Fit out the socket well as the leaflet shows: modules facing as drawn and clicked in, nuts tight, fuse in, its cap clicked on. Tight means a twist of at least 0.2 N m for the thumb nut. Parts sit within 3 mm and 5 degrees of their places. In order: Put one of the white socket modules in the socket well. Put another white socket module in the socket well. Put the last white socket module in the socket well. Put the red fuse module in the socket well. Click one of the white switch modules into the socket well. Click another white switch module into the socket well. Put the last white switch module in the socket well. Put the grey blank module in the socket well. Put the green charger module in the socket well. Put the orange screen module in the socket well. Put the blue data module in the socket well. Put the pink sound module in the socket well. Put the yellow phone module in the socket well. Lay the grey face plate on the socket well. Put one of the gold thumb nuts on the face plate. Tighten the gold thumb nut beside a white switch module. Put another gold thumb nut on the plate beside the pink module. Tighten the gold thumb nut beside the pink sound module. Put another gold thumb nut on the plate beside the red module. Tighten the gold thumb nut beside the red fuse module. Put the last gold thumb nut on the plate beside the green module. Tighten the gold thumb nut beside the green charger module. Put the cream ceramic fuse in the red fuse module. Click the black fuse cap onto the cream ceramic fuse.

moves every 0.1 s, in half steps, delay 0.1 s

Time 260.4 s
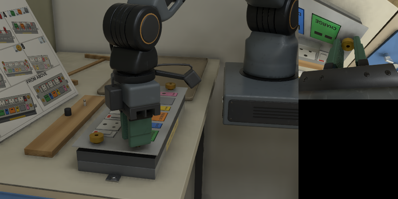C521 R494576408500600500529500404023e544491467

R500502500502618500500
R500502498500618502500
R500502498500618502500
R500500496500618500500
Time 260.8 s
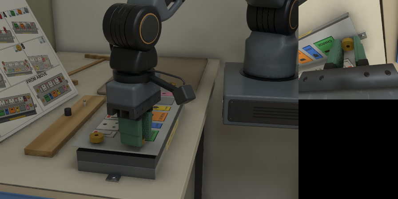C521 R495576408500600500445500416023e544491468

R500500496500618500500
R498500496500618500500
R498500494500618500500
R496500494500618500500
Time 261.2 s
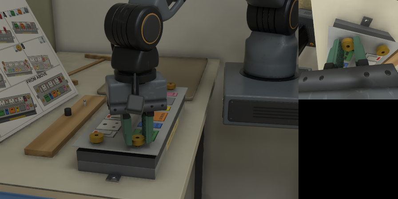C521 R495576409500600500401500489023e544491468

R496500494500618500500
R494500494500618502500
R494500496500620502500
R494500496500618502500
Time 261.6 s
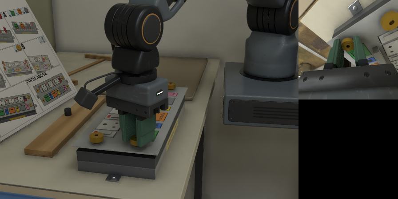C521 R495576408501600501428500570023e544491467

R494500496500618502500
R494500498500618504500
R494500498502618504500
R494500500502618502500
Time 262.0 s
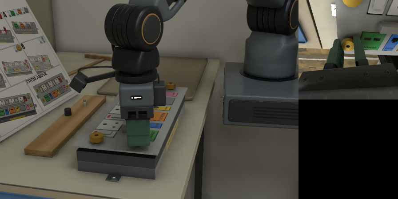C521 R496576408501600500508500600023e544491467

R494500500500620502500
R494500502502618502500
R494500502502618502500
R496500504502616502500
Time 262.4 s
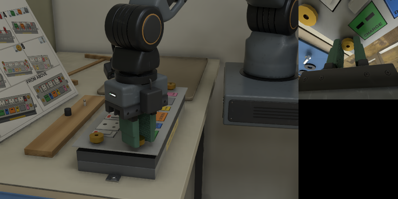C521 R495576408500600500583500556023e544491467

R496500504502618500500
R498500504502612500511
R498500504502578500500
R498500504502534500500
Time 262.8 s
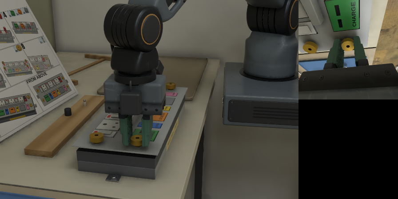C521 R495576407500600500597500474023e544491467

R500500504502468500500
R500500504500412500500
R500500500500386500500
R500500500500382500500
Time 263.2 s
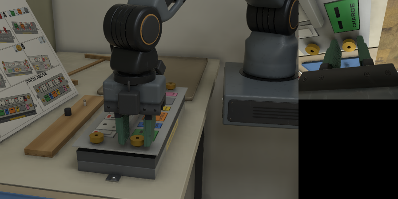C521 R495576408500600500599500489034e544491468

R500500500500382500500
R500498500500380500500
R500498500500382500500
R500500500498382498500
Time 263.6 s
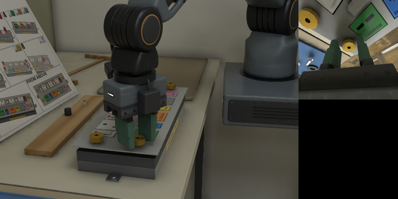C521 R495576408500600501571500571034e544491467

R500500502498382498500
R500500502500382500500
R500500500500382500500
R500500500500382500500
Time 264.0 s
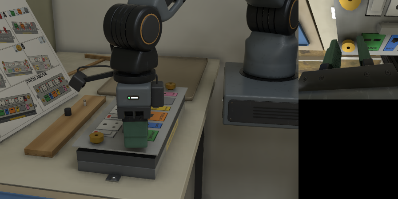C521 R495576408500600500491500600034e544491468

R500500500500382500500
R500500500500382500500
R500500500500382498500
R500500500498382498500
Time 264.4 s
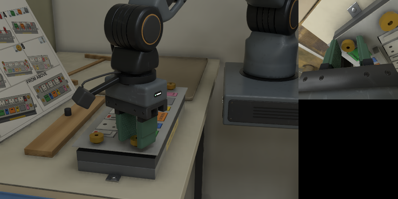C521 R495576408500600501417499556034e544491467

R500500500498382500500
R500500500500382500500
R500498500500382500500
R500500500498382500500
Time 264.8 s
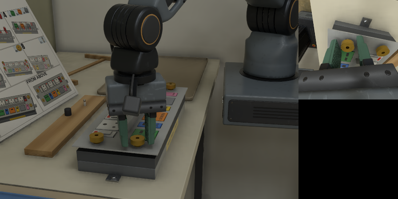C521 R495576408500600500404500472034e544491467

R500500502498382500500
R500500502500382500500
R500500500500382500500
R500500500500382500500
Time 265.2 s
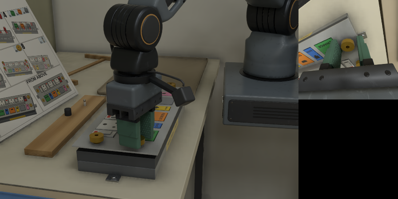C521 R495576408500600500461500408034e544491468

R500500500500382500500
R500498500498388500466
R500498500498420500500
R500500500500458500500
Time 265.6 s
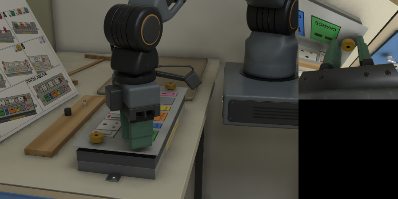C521 R495576408500600500545500411034e544491467

hold
R500500500500496500500
hold
hold
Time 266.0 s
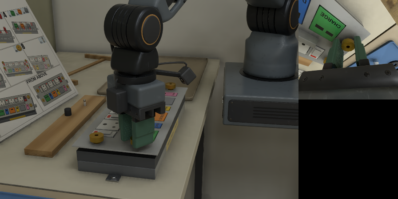C521 R495576408500600500562500421025e544491467

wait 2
R500500502500550500500
R500500502500598500500
R500500500500616500500
R500500500500618500500
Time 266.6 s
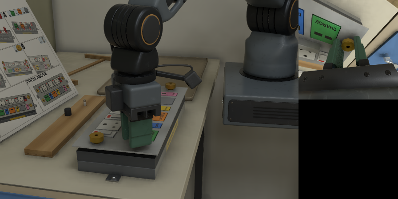C521 R495576408500600500530500405025e544491467

R500500500502618500500
R500500500502618500500
R500500498502618500500
R500500498502620500500
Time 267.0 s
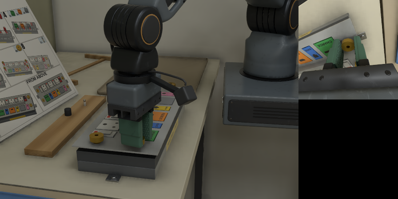C521 R495576408500600500446500416025e544491468

R500500498502618500500
R498500498500618500500
R498500498500618500500
R498500498500618500500
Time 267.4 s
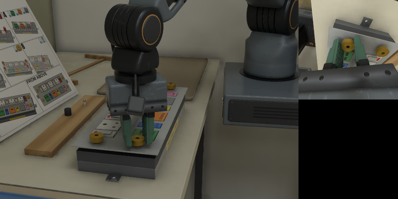C521 R495576408500600501401500489025e544491468

R498500498500618500500
R496500498500618500500
R496500498500618502500
R496500498500618502500
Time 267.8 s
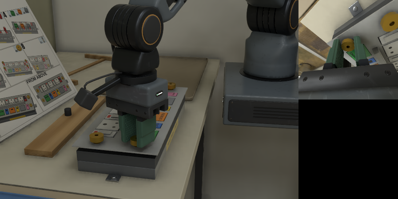C521 R495576408500600500428500570024e544491468

R496500498502618502500
R496500498502618502500
R496500500502618502500
R496500500502618502500
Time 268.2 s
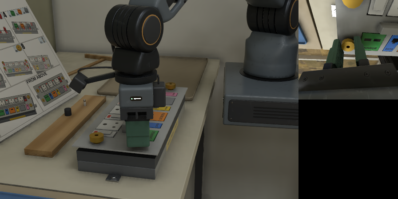C521 R495576408500600500509500600024e544491467

R496500500502618502500
R496500502502618500500
R496500502502618500500
R496500502502618500500
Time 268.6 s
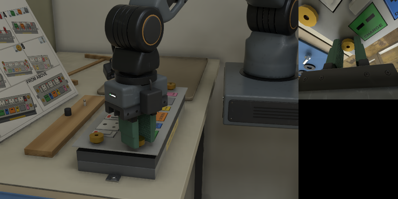C521 R495576408500600500582500557024e544491467

R496500502502618500500
R498500502502612500510
R498500502502580500500
hold
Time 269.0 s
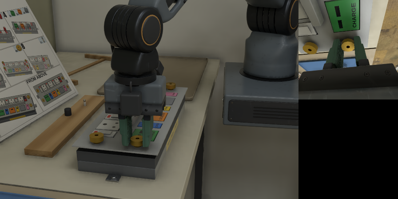C521 R495576408500600500597500474024e544491467

R500500502500468500500
R500500500500412500500
R500500500500386500500
R500500500500382500500
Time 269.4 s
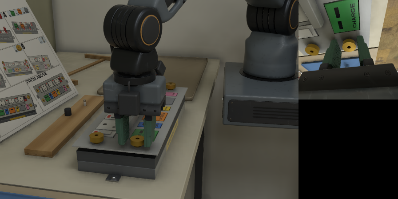C521 R495576408500600500599500490034e544491467

R500500500498382500500
R500498500498382500500
R500500502500382500500
R500500502500382500500
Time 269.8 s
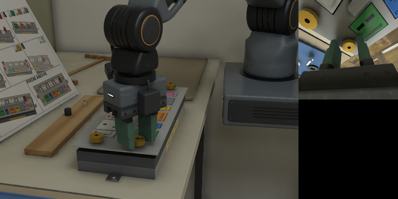C521 R495576408500600500571500570034e544491468

R500500500500382498500
R500500500500382498500
R500500500500382500500
R500500500500382500500
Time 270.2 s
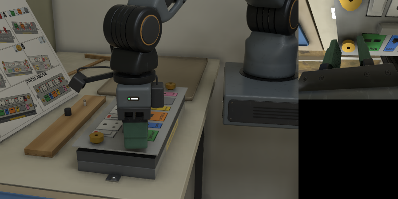C521 R495576408500600500490500600034e543491467

R500498500500382500500
R500500500498384500500
R500500500498382500500
R500500500500382500500
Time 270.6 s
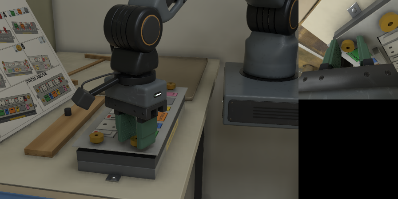C521 R495576408500600500417500556034e544491467

R500500500500382500500
R502500500500382500500
R500500502500384500500
R500498500500384500500
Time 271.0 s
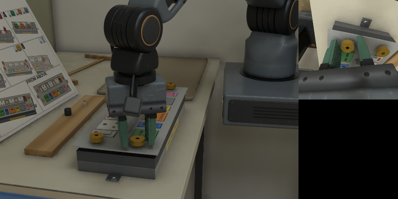C521 R495576408500600500404500471034e544491467

R500500500500382498500
R500500500500382500500
R500500500498382500500
R500498500498382500500
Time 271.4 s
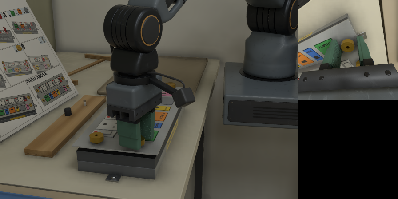C521 R495576408500600501461500408034e544491467

R500500502500382500500
R500500502500390500465
R500500500500420500500
R500500500500458500500
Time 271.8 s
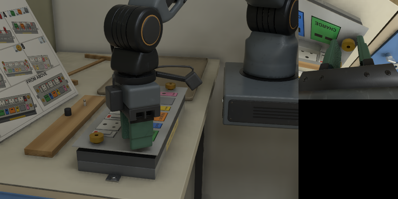C521 R495576408500600500545500411034e544491467

R500500500500484500500
hold
hold
hold
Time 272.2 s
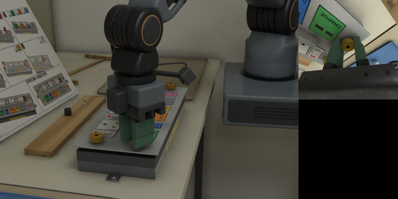C521 R495576408500600500561501421025e544491467

hold
R500500502500548500500
R500500502500598500500
R500500502500618500500
R500500500500618500500
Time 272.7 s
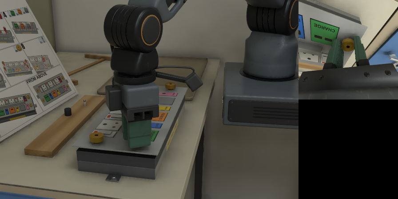C521 R495576408500600500519500402025e544491467

R500500500500618500500
R500500500502616500500
R500500498502618500500
R500500498502618500500
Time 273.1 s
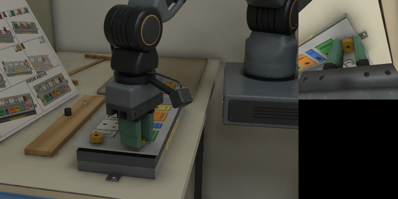C521 R495576408500600500437500422025e544491468

R500500498500618500500
R498500498500618500500
R498500498500618500500
R498500498500618500500
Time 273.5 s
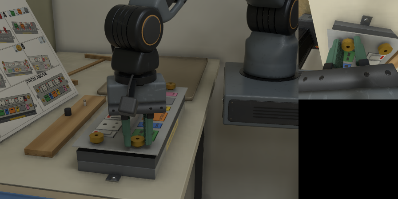C521 R495576408500600500400500500025e544491468

R496500498500620500500
R496500498500620500500
R496500498500618502500
R496500498502616502500
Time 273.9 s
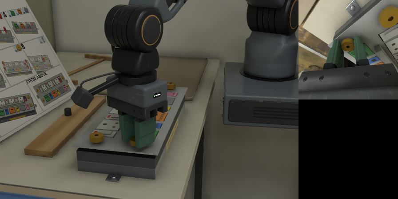C521 R495576408501600500437500577025e544491468

R496500498502618502500
R496500498502618502500
R494500500502618502500
R494500500502618502500
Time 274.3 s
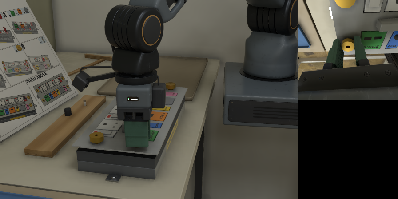C521 R495577408500600500519500598025e544491467

R496500500502618502500
R496500502502618500500
R496500502502618500500
R496500502502618500500
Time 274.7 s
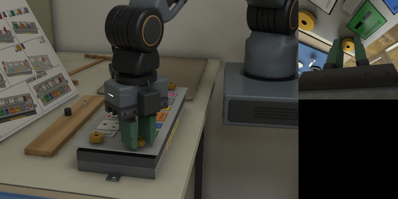C521 R495577408500600500588500547025e544491467

R496500502502618500500
R498500502502612500510
R498500502502580500500
hold
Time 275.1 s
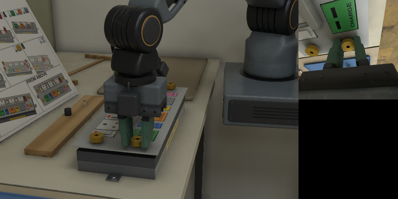C521 R495577408500600500594500467025e544491467

R498500502500470500500
R500500502500418500500
R500500500500394500500
R500500500500390500500
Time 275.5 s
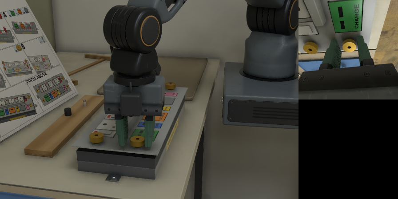C521 R495577408500600501600500497035e543491467

R500500500498390500500
R500500500498390500500
R500500500500390500500
R500500500500390500500
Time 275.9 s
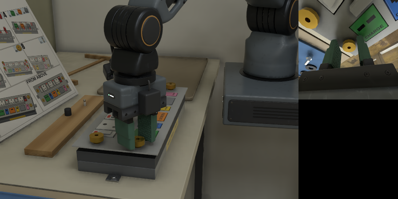C521 R495577408499600500570500572035e544491467

R500500500500390498500
R500500502500392498500
R500500502500390500500
R500500500500390500500
